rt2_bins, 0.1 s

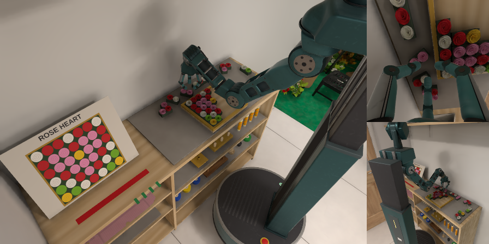R 550 -147 862, -1 0 -100, -50 87 0, 36, tips 0 -26 153, 22 13 153, -23 13 152. Base. Camera 129 765 1731, 29 -58 -76, -89 -45 0

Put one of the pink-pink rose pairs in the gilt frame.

0 129 124 125 128 128 123 194 128 128 128 128 128 128 128 128 128 128 128 128
